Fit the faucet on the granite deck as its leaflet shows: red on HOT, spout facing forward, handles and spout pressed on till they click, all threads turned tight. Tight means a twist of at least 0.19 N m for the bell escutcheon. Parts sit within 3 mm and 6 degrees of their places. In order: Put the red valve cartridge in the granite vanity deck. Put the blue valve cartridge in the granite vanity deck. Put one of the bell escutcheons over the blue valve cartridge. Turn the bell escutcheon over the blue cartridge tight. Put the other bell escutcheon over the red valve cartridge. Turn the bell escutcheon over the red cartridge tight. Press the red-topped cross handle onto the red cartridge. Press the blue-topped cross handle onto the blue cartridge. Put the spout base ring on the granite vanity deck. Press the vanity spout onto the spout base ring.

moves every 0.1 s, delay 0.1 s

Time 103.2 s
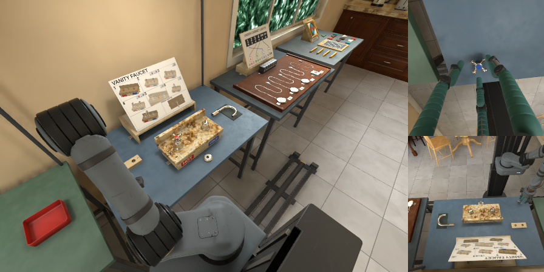C548 R430689319500600500521500598062e441559308

R501517503500505500500e495516505
R500514500500503500500e496513502
R500508500e498508499
R500503501
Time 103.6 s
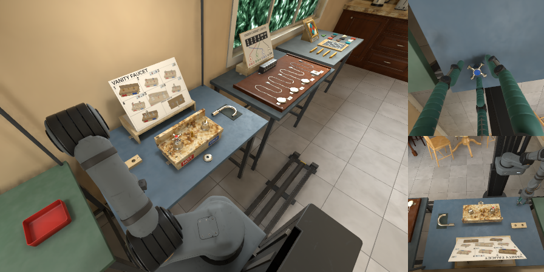C548 R430695320500600500527500596062e439564311

R501501500
hold
hold
hold
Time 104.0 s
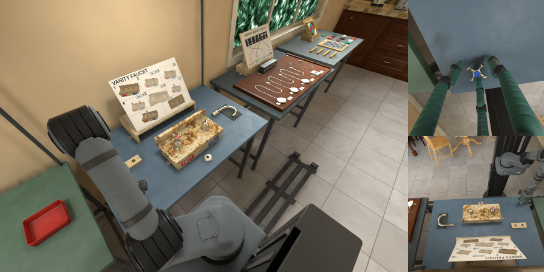C548 R430696320500600500527500596062e439565311

R500500500500500500471
hold
hold
hold
hold
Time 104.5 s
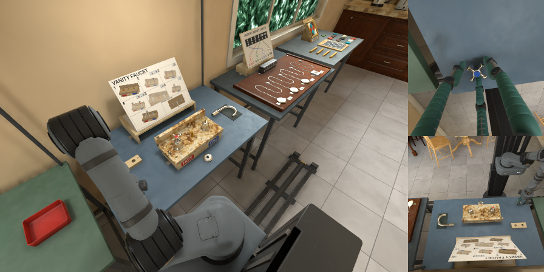C548 R430696320500600500527500596048e439565311

hold
hold
hold
hold
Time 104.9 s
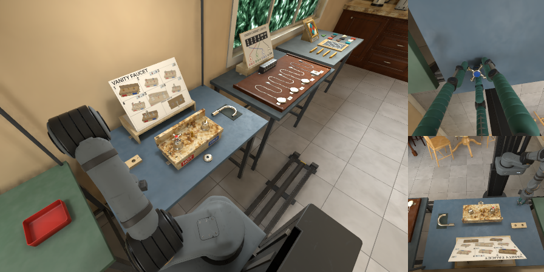C548 R430696320500600500527500596043e439565311

hold
R500495500
R500486501500501500500
R502474503500503500500
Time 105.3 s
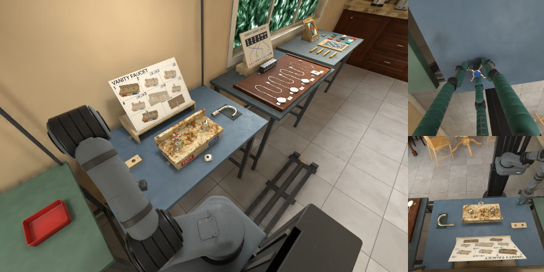C548 R430695320500600500527500596042e440564310

R505461506500505500500
R509453512500507499500
R513453520500508499500
R518458527499508499500
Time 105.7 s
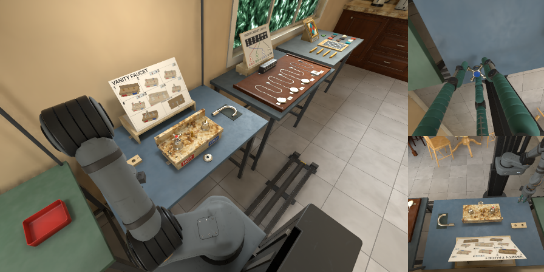C548 R432680323499600501534500594042e449553303

R523464534499508499500
R526471539500508499500
R528478542500508499500
R530484544500508499500
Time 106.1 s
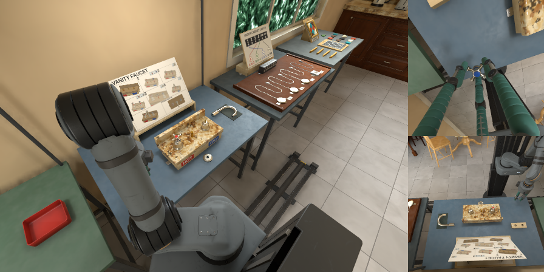C548 R441663337500600500545500589042e461546303

R531489545500508500500
R531492545500508500500
R530492545500508500500
R530492545501508499500
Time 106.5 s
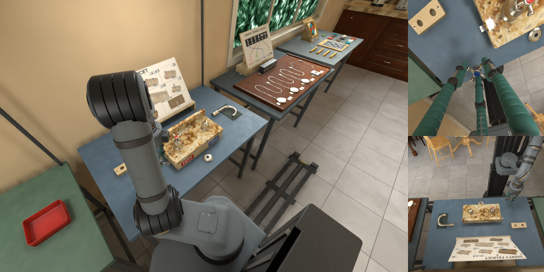C548 R454658357500600499556501583042e467546314

R530493545501508499500
R530493544501508500500
R531493545501508500500
R531493545501508500500
